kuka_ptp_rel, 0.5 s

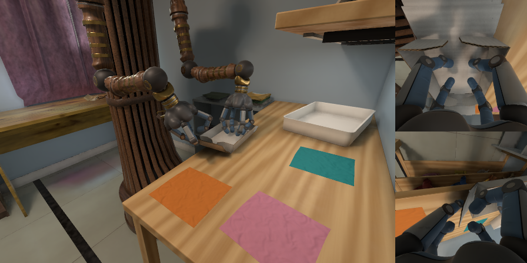R joints -15 -7 16 107 24 -83 -53, 564 -161 853, 28 37 -89, 54 70 47, 17, tips 0 -2 180, 34 0 132, 0 35 132, -34 0 132. L joints -19 9 9 89 12 -94 -120, 602 74 828, 3 -24 -97, 66 73 -17, 55, tips 0 37 179, 37 0 179, 0 -37 179, -37 0 179. Torso joints 545. Base. Camera 1010 -642 1178, -62 68 -40, 75 66 -4

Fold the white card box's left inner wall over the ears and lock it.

R: PTP_REL {A1 -0.62, A2 3.02, A3 -0.02, A4 -0.69, A5 -0.78, A6 -4.94, A7 -4.24}
R: GRIP(12.0)
R: SET_thumb({thumb_x 0.0, thumb_y 1.3, thumb_z 0.0})
L: PTP_REL {A1 -0.01, A2 -0.03, A3 0.00, A4 0.05, A5 0.00, A6 -0.01, A7 0.01}
L: GRIP(60.5)
